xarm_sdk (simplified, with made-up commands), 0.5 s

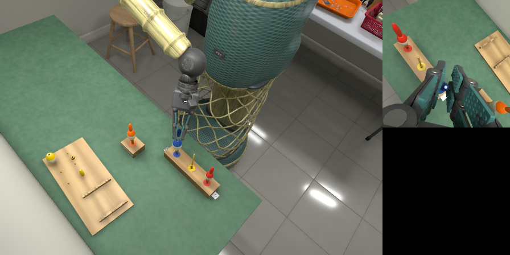R 621 162 1008, 44 29 -85, 58 -82 2, 13. Base. Camera 1005 439 1735, -48 -30 -82, -67 73 13
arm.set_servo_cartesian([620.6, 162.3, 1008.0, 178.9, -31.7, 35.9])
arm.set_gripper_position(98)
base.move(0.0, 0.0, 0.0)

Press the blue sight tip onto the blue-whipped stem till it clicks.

arm.set_servo_cartesian([619.8, 161.1, 991.0, 178.9, -31.7, 35.9])
arm.set_gripper_position(0)
base.move(0.1, 0.0, 0.0)
